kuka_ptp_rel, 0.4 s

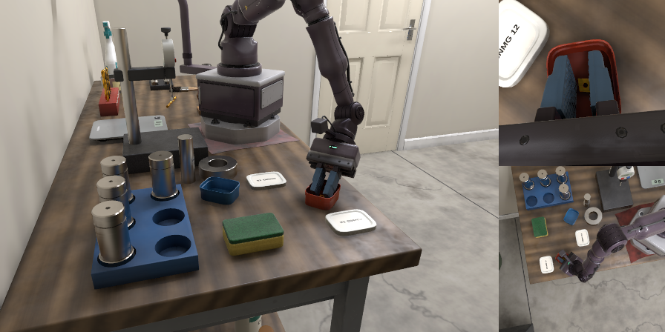R joints -53 65 17 99 77 -56 152, 289 364 27, 73 -2 -68, -2 -100 0, 16. Camera 940 559 400, -79 -44 -43, -49 87 0

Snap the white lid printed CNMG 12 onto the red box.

PTP_REL {A1 1.92, A2 -8.44, A3 0.48, A4 3.78, A5 0.60, A6 5.28, A7 -7.82}
GRIP(53.0)
